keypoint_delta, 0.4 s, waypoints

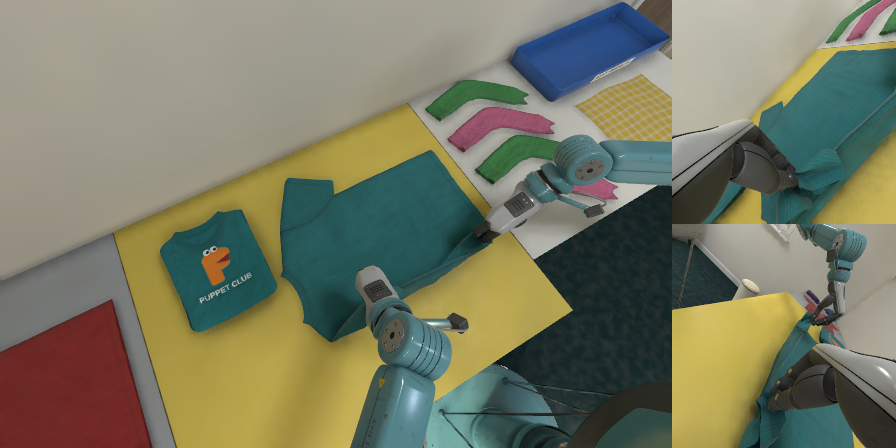R 331 654 245, -4 100 -1, -87 -4 -49, 0, tips 16 38 127, 23 53 126, 3 50 127. L 72 622 105, 2 100 -4, 41 -4 -91, 0, tips 14 -39 125, 17 -51 125, 5 -48 125. Base. Camera 722, 0 92 38, 100 0 0

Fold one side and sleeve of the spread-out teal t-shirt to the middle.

R497500506503500495503500495t500518495i497489496m502494497 L497500506500500501500500501t504476490i502516494m500506497
